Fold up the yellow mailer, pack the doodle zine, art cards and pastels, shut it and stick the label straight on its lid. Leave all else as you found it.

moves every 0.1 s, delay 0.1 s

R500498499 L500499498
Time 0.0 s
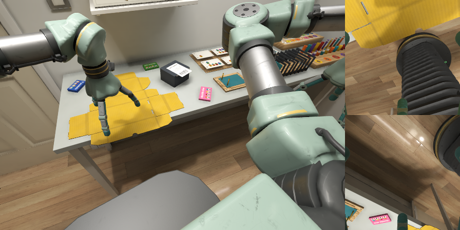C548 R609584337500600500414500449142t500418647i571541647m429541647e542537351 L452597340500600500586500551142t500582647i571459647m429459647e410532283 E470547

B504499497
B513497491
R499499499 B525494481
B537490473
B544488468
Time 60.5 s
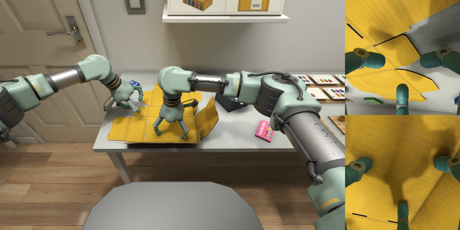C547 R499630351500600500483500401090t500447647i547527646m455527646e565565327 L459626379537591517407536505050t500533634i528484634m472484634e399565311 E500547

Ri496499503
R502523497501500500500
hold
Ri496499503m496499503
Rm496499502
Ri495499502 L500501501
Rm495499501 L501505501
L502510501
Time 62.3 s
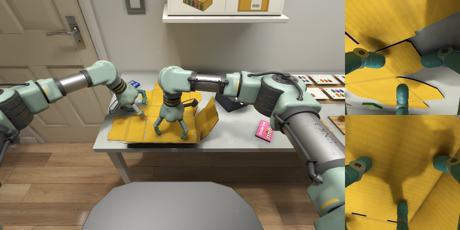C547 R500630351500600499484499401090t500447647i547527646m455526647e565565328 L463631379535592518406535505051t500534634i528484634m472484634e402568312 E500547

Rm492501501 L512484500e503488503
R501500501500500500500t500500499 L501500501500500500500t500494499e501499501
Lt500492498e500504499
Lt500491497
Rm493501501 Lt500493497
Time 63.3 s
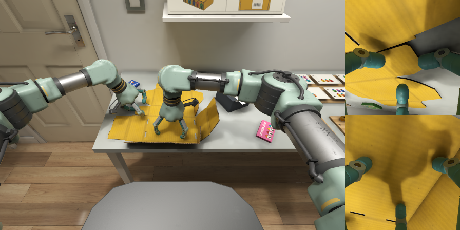C548 R500630350500600499484499401092t500447647i544527648m449526648e566564326 L463631378535592518406535505048t500530633i528484634m472484634e402567311 E500547

Rm502501500
Ri499499499m503501499 Lt500499500
R501504498i500499499 L501500499t500500499
R501508498i501500500m503501500 L500501501500501499500
R501513498m503500500 L498503502499502499500t500501500
R501518498i502501500m504500500 L497503503499503498500
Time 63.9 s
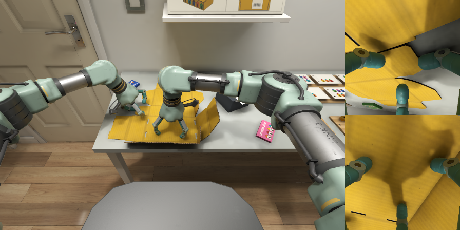C548 R500630350500600500484500401090t500447647i543525646m451527646e566564326 L463631378536592517407536506048t500530632i528484634m472484634e402567311 E500547

R501520498 L499504502t500502502
Ri503501501m505500500 L502504502
Ri503502502 L506504501t500503502
L508505501
Ri503502503m506499502 L508504501t500502501
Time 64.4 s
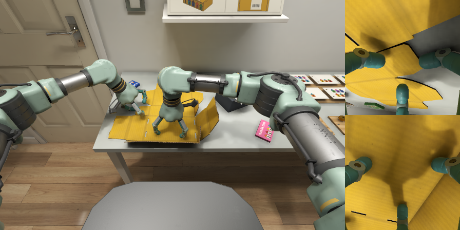C547 R499630351500600501483500401090t500447646i544525645m452528645e565565328 L463631380537591516407536507049t500532633i528484634m472484634e403569313 E500547

Ri503503503 L507503501
Rm506498502 L507499500
Ri503503503 L508493500
L511486500
Ri503503503m505497502 L514479500t500498500
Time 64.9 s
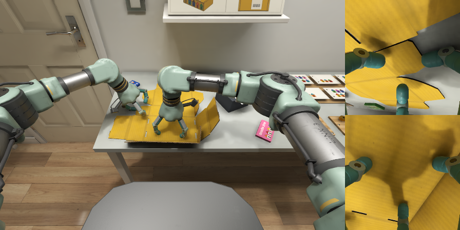C547 R499630351500600500484500401090t500447647i546525646m454528646e565565327 L465631380537592516407536507052t500536634i528484634m472484634e404568313 E500547

L520474499500501499500t500495499
Ri503504503m505496502 L527472499500501500500t500493498
Rm504496502 L537475498500501501500t500490497
Ri502504502 L548480498500500501500t500488497i499500499m501500499
L553491496500500499500t500490498i497502499m503502499
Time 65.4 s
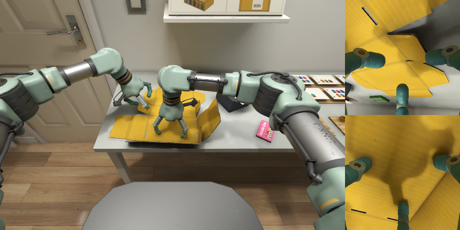C547 R499630351500600499484499401090t500447647i548527647m456527647e565565327 L471621381535592516406534508054t500539634i528484634m472484634e407563315 E500547

Ri500503502m501497502 L555503495499501496500t500491500i495503498m505503498
Ri499503502m500497502 L544517496498501494500t500498503i494503498m506503498
L530522498499501493500t500502503i494503497m506503497
Rm500497501 L521520500500501492500i497502499m503502499e508517501
Ri499502501 L515522499500501494500t500496499i496503499m504503499e507518500
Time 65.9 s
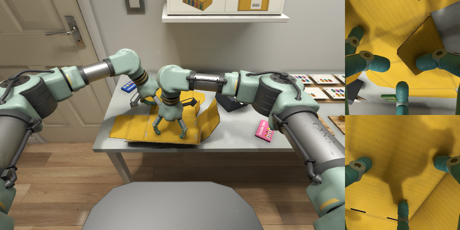C548 R498630351499600499485498401090t500447647i547527647m456527647e564565327 L486622380539591515408539508036t500528632i522487631m478487631e416563319 E500547

L511521499500501496500m504502500
Rm499497501 L507515500t500496500i496502499m504502499
L503503500t500499500i499501500m501501500
Ri498502502 L498491501500499501500t500500501i501499501m498499501
Rm498497501 L493483501500499503500t500505501i507496502m493496502
